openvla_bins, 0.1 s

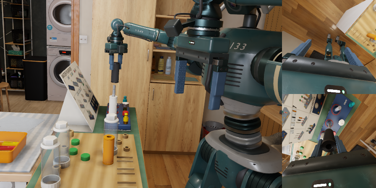R -129 -136 1414, -7 97 25, 72 -13 69, 40. L 113 2 578, -7 96 25, -43 -26 86, 110. Base. Camera 515, 7 -96 -25

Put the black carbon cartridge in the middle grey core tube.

128 129 131 128 128 128 78 128 128 128 128 128 128 255 128 128 128
